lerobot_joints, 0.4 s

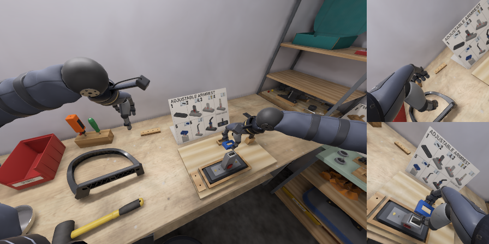R joints 100 51 -107 113 75 -52 40, 519 -155 199, -12 -1 -99, 87 48 -11, 30, tips 15 24 124, 24 69 125, 7 69 125, -10 43 56, -22 42 51. L joints 106 63 -80 131 74 -100 81, 452 249 359, 0 0 -100, -95 -31 0, 64, tips 15 -7 124, 21 -86 126, 4 -86 125, -13 -87 122, -28 -89 109. Torso joints 808. Base. Head 7 41. Camera 135 12 647, 75 10 -66, 13 -99 0
{"right_j1.pos": 100.3, "right_j2.pos": 51.4, "right_j3.pos": -107.3, "right_j4.pos": 112.6, "right_j5.pos": 75.4, "right_j6.pos": -52.3, "right_j7.pos": 39.9, "right_grip.pos": 32, "right_thumb_x.pos": 15.3, "right_thumb_y.pos": 23.7, "right_thumb_z.pos": 124.3, "right_index_x.pos": 23.8, "right_index_y.pos": 69.2, "right_index_z.pos": 125.1, "right_middle_x.pos": 7.0, "right_middle_y.pos": 69.1, "right_middle_z.pos": 125.4, "right_ring_x.pos": -10.1, "right_ring_y.pos": 43.2, "right_ring_z.pos": 55.6, "right_little_x.pos": -22.0, "right_little_y.pos": 42.2, "right_little_z.pos": 50.7, "left_j1.pos": 105.8, "left_j2.pos": 62.6, "left_j3.pos": -80.2, "left_j4.pos": 130.6, "left_j5.pos": 73.8, "left_j6.pos": -99.7, "left_j7.pos": 81.4, "left_grip.pos": 67, "left_thumb_x.pos": 15.0, "left_thumb_y.pos": -7.1, "left_thumb_z.pos": 124.3, "left_index_x.pos": 20.9, "left_index_y.pos": -86.4, "left_index_z.pos": 125.9, "left_middle_x.pos": 3.7, "left_middle_y.pos": -86.2, "left_middle_z.pos": 125.5, "left_ring_x.pos": -12.5, "left_ring_y.pos": -86.5, "left_ring_z.pos": 121.9, "left_little_x.pos": -28.0, "left_little_y.pos": -89.1, "left_little_z.pos": 109.3, "t1.pos": 807.9, "forward.pos": 0.0, "left.pos": 0.0, "turn_left.pos": 0.0, "pan.pos": 7.4, "tilt.pos": 41.2}

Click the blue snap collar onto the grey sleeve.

{"right_j1.pos": 100.8, "right_j2.pos": 54.7, "right_j3.pos": -109.2, "right_j4.pos": 116.3, "right_j5.pos": 75.9, "right_j6.pos": -52.1, "right_j7.pos": 38.6, "right_grip.pos": 16, "right_thumb_x.pos": 17.9, "right_thumb_y.pos": 51.6, "right_thumb_z.pos": 115.4, "right_index_x.pos": 22.2, "right_index_y.pos": 57.0, "right_index_z.pos": 121.9, "right_middle_x.pos": 5.6, "right_middle_y.pos": 55.2, "right_middle_z.pos": 120.3, "right_ring_x.pos": -10.4, "right_ring_y.pos": 42.6, "right_ring_z.pos": 55.7, "right_little_x.pos": -21.5, "right_little_y.pos": 41.8, "right_little_z.pos": 51.1, "left_j1.pos": 106.0, "left_j2.pos": 62.4, "left_j3.pos": -80.1, "left_j4.pos": 130.5, "left_j5.pos": 73.9, "left_j6.pos": -99.8, "left_j7.pos": 81.3, "left_grip.pos": 67, "left_thumb_x.pos": 15.0, "left_thumb_y.pos": -7.2, "left_thumb_z.pos": 124.3, "left_index_x.pos": 20.9, "left_index_y.pos": -87.3, "left_index_z.pos": 125.8, "left_middle_x.pos": 3.7, "left_middle_y.pos": -86.4, "left_middle_z.pos": 125.5, "left_ring_x.pos": -12.5, "left_ring_y.pos": -86.7, "left_ring_z.pos": 121.9, "left_little_x.pos": -28.0, "left_little_y.pos": -89.1, "left_little_z.pos": 109.3, "t1.pos": 807.2, "forward.pos": -0.1, "left.pos": 0.0, "turn_left.pos": 0.0, "pan.pos": 7.5, "tilt.pos": 41.2}
